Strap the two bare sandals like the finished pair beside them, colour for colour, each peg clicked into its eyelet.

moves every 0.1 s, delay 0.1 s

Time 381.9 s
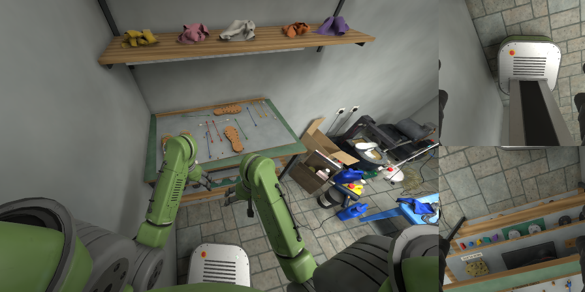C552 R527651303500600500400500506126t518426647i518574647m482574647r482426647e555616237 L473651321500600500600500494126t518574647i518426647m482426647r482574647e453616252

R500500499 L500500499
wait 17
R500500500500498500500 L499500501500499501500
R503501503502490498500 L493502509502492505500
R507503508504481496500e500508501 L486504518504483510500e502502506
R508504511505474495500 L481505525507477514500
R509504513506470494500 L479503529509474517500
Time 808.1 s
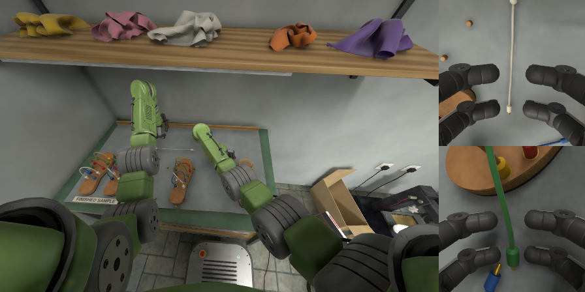C552 R516676360556581483440525424020t518482631i518518630m482518630r482482631e518612304 L426645389500600500504500600021t519519631i518482631m482482631r482518631e441598314

Rt500504500i500495500m500495500r500505500
Ri500495500m500495500r500505500
Rt500504500i500495500m500498500r500503500
Rt500504500i500495500m500501500r500500499
Rt500504499i500495500
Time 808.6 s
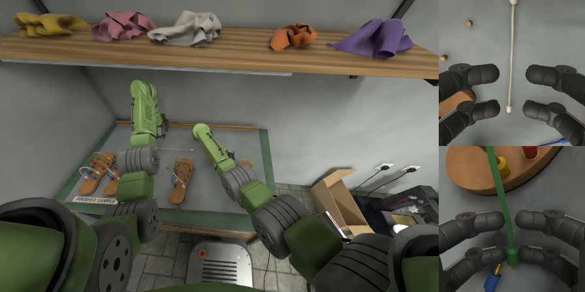C552 R516676360556581483440525424007t518488631i518510631m482513631r482488632e518612304 L426645389500600500504500600021t519519631i518482631m482482631r482518631e441598314

Rt500504499i500495500m500500499
Rt500505499i500495499
Rt500503500i500497500
Rt500511492i500484488m500483490r500516490
Rt501520482i500470473m500470477r500530477
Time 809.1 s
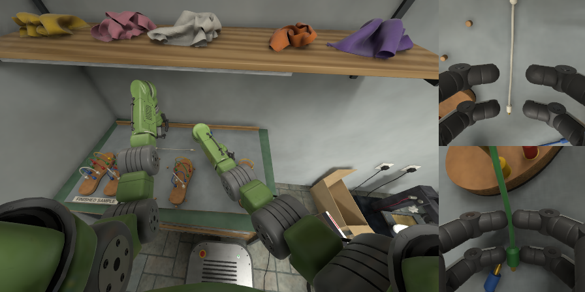C552 R516676360556581483440525424002t518490632i518508632m482514631r482487631e518612304 L426645389500600500504500600021t519519631i518482631m482482631r482518631e441598314

Rt501527474i500463459m500464465r500536465
Rt500525477i500464463m500465467r500535467
Rt498524481i500466467r500534469
Rt498523483i500468470m500465469
Ri500468469r500533470
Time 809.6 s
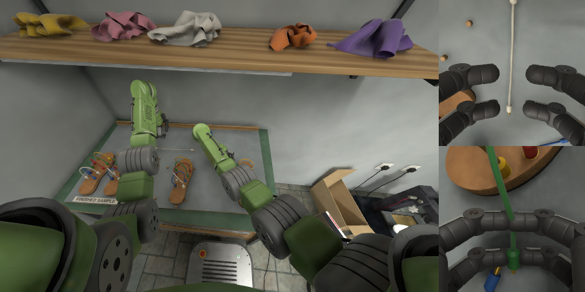C552 R516676360556581483440525424000t519494627i518503627m482511628r482491628e518612304 L426645389500600500504500600021t519519631i518482631m482482631r482518631e441598314

Rt501522482
Rt501522481i500468468
Ri500467467
R502498497r500534470
hold
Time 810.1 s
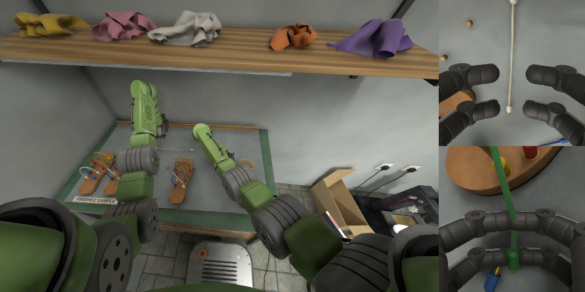C552 R516676360556581483440525424000t519495628i518504628m482511628r482491628e518612304 L426645389500600500504500600021t519519631i518482631m482482631r482518631e441598314

Rt499522480
hold
hold
hold
R502493495501496499500
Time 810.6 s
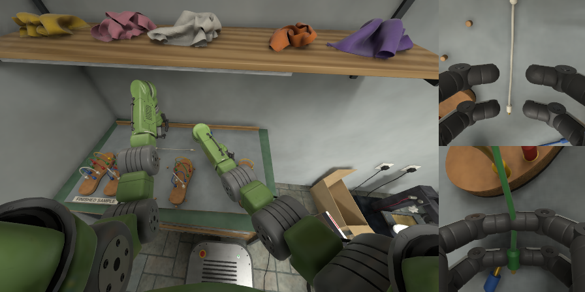C552 R516676360556581483440525424000t517495628i518504628m482511628r482491628e518612304 L426645389500600500504500600021t519519631i518482631m482482631r482518631e441598314

R502486491501491497500
R503479485501484495500
R503472481502479492500
R504468477502474489500
R505467475501470486500
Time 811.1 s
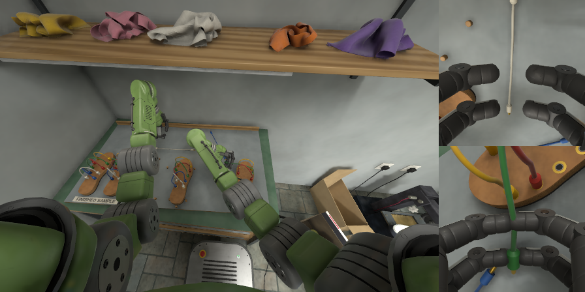C552 R517666355565576500463531412000t517495628i518504628m482511628r482491628e520617293 L426645389500600500504500600021t519519631i518482631m482482631r482518631e441598314

R506470475501470484500t502522480
R506475477501471482500
R506480478500471480500
R506484479501472478500t498523480
R507489480501473478500
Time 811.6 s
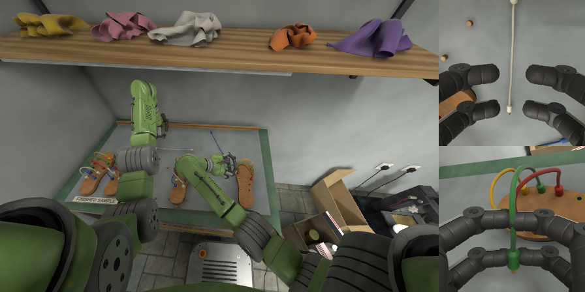C552 R519653345573555539522535409000t521494629i518503628m482511628r482491628e527625269 L426645389500600500504500600021t519519631i518482631m482482631r482518631e441598315

R507493482502475477500t498523480
R509497484502477476500i500467465
R510500486503478474500
R511504489503480474500t502523478i500467464
R511508493504482476500
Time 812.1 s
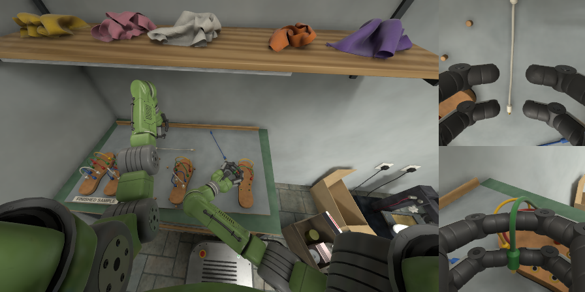C552 R523649338566524571569517430000t517495630i518504630m482511628r482491628e543633251 L426645389500600500504500600021t519519631i518482631m482482631r482518631e441598315

R511514498504486481500
R511520503503491486500t499523478
R510522506502495492500
R508522507
R506517506
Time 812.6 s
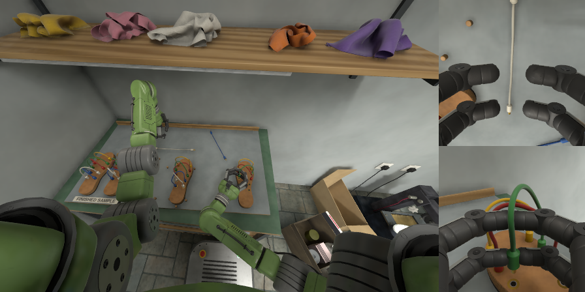C552 R528658339555504583583500445000t519495630i518504630m482511628r482491628e554637243 L425645389500600500504500600021t519519631i518482631m482482631r482518631e440598315

R504510504t500523478i500466463m500464468
R502504501
Rr500535470e494485504
Rt500523477i500465462r500535469
Re494485504
Re494485504
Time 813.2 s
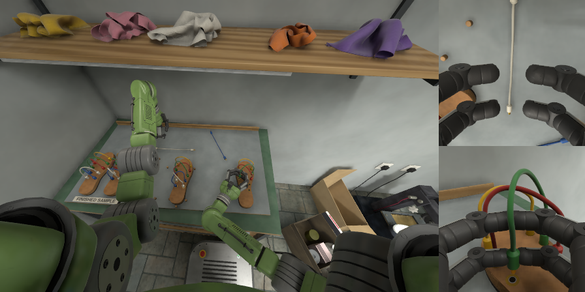C552 R529662341555504583583500445000t518496630i518504630m482511628r482491628e553638244 L426645389500600500504500600021t519519631i518482631m482482631r482518631e441598315

Re494485504
R500500500
Re493485505
hold
Re494485504
Re494485504
Re494485504
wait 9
R500501499
R500504499500501499500
R500506499
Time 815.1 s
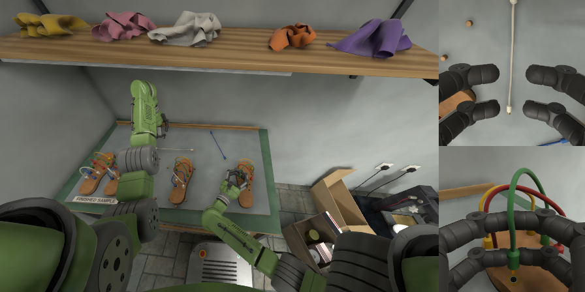C552 R529662341555504583583500445000t518496630i518504630m482511628r482491628e553638244 L426645389500600500504500600021t519519631i518482631m482482631r482518631e441598315

R500508499
R500510499
R500511499
R501511499499500500500
R501511499m500463467r500535469
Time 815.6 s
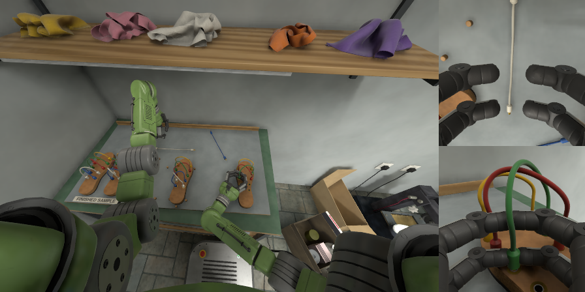C552 R528666341556503583583499444000t518496630i518504630m482511629r482491628e551639245 L426645389500600500504500600021t519519631i518482631m482482631r482518631e441598315

R501510499
R501510499
Rm500462466
hold
Rm500462465
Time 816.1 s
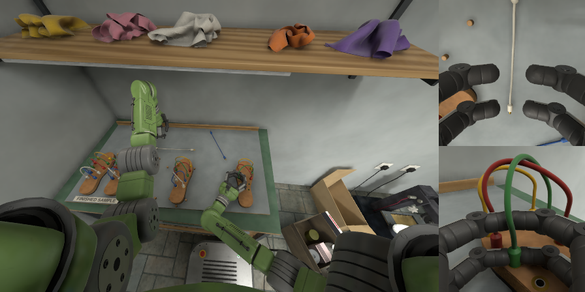C551 R528668343556503583583499444000t518496630i518504630m482512630r482492628e550639247 L426645390500600500504500600021t519519631i518482631m482482631r482518631e440598316

hold
R503508498i500465463m500463466
R503504498t500516485i500473475m500470477r500527480
R503501498t500500496i500494492m500489493r500508495
R503500498t500487502i500512500m500505500r500492502
